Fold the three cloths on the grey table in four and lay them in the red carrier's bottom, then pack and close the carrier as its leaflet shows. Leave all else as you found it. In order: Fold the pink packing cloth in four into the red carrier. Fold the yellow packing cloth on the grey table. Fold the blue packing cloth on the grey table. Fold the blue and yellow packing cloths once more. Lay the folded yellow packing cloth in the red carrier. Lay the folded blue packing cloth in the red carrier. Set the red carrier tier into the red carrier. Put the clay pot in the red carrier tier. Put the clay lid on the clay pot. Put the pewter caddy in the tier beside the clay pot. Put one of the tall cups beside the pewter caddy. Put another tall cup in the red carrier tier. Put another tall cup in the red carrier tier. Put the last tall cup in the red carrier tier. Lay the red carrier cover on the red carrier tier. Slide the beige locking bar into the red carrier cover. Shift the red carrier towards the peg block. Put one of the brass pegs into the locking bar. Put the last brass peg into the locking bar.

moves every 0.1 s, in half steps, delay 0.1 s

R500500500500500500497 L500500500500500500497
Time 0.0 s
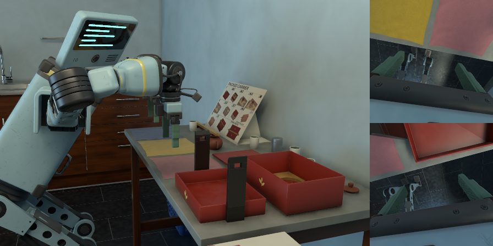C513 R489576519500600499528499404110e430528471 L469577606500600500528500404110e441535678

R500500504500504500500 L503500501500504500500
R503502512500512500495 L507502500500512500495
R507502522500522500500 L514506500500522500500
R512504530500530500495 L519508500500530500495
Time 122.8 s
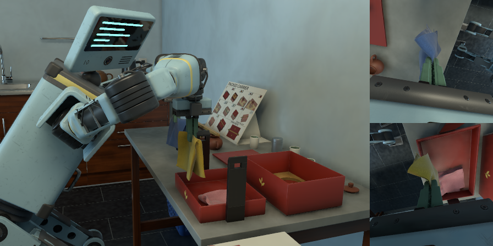C513 R506573513501600500595500530003e471529444 L493575585500600501405500470003e458536651

hold
hold
hold
hold
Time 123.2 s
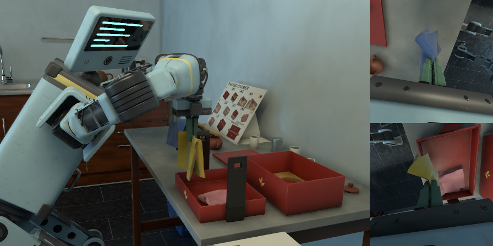C513 R506573513501600500595500530003e471529444 L493575585500600501405500470003e458536651

hold
hold
hold
hold
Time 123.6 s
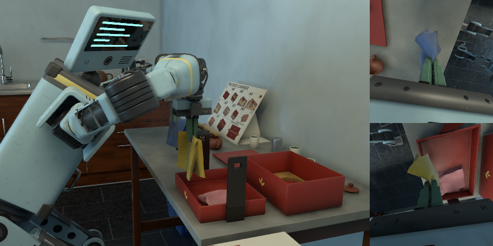C513 R506573513501600500595500530003e471529444 L493575585500600501405500470003e458536651

hold
hold
hold
hold
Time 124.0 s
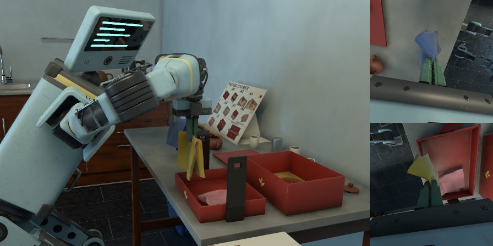C513 R506573513501600500595500530003e471529444 L493575585500600501405500470003e458536651

hold
hold
hold
hold
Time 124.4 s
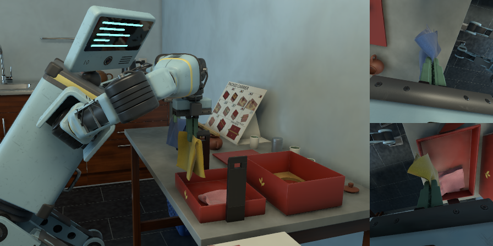C513 R506573513501600500595500530003e471529444 L493575585500600501405500470003e458536651

hold
hold
hold
hold
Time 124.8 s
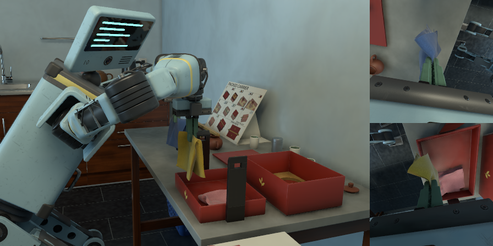C513 R506573513501600500595500530003e471529444 L493575585500600501405500470003e458536651

hold
hold
hold
hold
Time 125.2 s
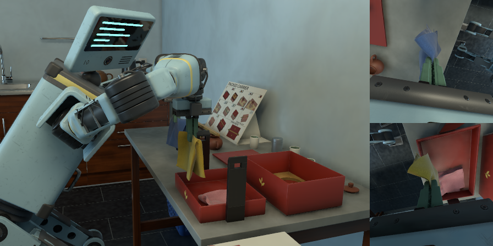C513 R506573513501600500595500530003e471529444 L493575585500600501405500470003e458536651

hold
hold
hold
hold
